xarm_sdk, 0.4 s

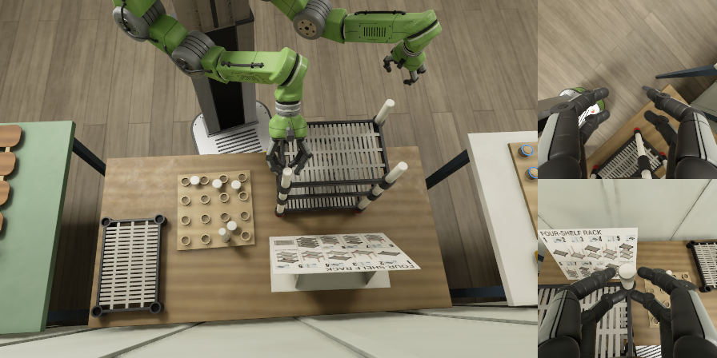R 551 36 425, 63 -18 -76, -27 -96 0, 29, tips 19 -23 146, 18 22 146, -18 11 144, -18 -11 144. L 307 533 316, -13 24 -96, 87 49 0, 52, tips 18 34 147, 18 -34 146, -18 -34 146, -18 34 147. Base. Camera 844 -131 1266, -31 12 -94, 32 95 2
right.set_servo_cartesian([551.3, 35.6, 424.7, -179.9, -40.7, -16.0])
right.set_gripper_position(197)
right.move_thumb(18.8, -23.4, 145.6)
right.move_index(18.4, 21.9, 145.6)
right.move_middle(-18.4, 10.9, 143.8)
right.move_ring(-18.4, -10.6, 144.0)
left.set_servo_cartesian([307.2, 533.4, 316.4, 180.0, -15.8, 119.0])
left.set_gripper_position(348)
left.move_thumb(18.4, 33.9, 146.7)
left.move_index(18.4, -33.8, 146.5)
left.move_middle(-18.4, -33.8, 146.5)
left.move_ring(-18.4, 33.8, 146.5)
base.move(0.0, 0.0, 0.0)

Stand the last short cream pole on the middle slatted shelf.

right.set_servo_cartesian([537.7, 15.3, 457.0, -179.9, -40.7, -16.0])
right.set_gripper_position(394)
right.move_thumb(18.8, -37.3, 146.9)
right.move_index(18.4, 37.2, 146.6)
right.move_middle(-18.4, 36.0, 146.6)
right.move_ring(-18.4, -35.7, 146.7)
left.set_servo_cartesian([307.0, 533.5, 316.4, 179.9, -15.8, 119.0])
left.set_gripper_position(349)
left.move_thumb(18.4, 33.5, 146.2)
left.move_index(18.4, -34.0, 146.2)
left.move_middle(-18.4, -34.0, 146.2)
left.move_ring(-18.4, 33.9, 146.2)
base.move(0.0, 0.1, 0.0)
